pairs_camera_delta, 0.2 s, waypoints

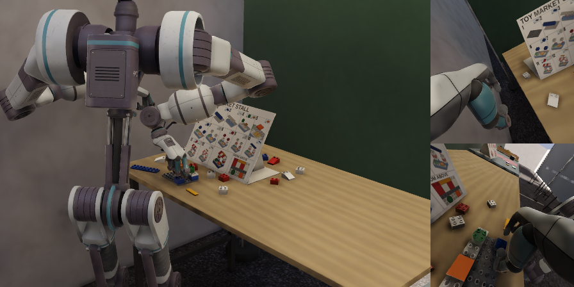R -143 128 2103, 11 92 39, 56 27 -79, 24, tips 24 27 134, 25 88 135, 8 54 84. L -337 -125 2424, 6 98 21, -75 18 -64, 24, tips 24 -27 133, 25 -89 135, 9 -55 92. Base. Camera 826, 0 -95 -32

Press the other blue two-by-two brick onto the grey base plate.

R: position x=+0 y=-44 z=-15 rotation rx=+0.0 ry=+5.2 rz=+1.8 grip=+1 thumb thumb_x=+0 thumb_y=-1 thumb_z=+0 index index_x=+0 index_y=+1 index_z=+0 middle middle_x=+0 middle_y=+0 middle_z=+7 | L: position x=+0 y=+0 z=+0 grip=+1 thumb thumb_x=+0 thumb_y=+0 thumb_z=+0 index index_x=+0 index_y=+0 index_z=+0 middle middle_x=+0 middle_y=+0 middle_z=+0 | base forward=+0 left=+0 turn_left=+0.0
